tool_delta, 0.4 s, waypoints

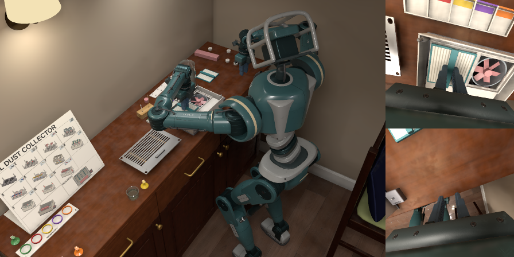R 226 1267 1733, 0 100 0, 69 0 72, 25. L -82 1276 1473, -1 100 -1, 61 1 79, 13. Base. Camera 1359, -2 70 72, 100 4 0

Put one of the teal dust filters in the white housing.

R500500500500499501500 L500500510499500500488 B500500499
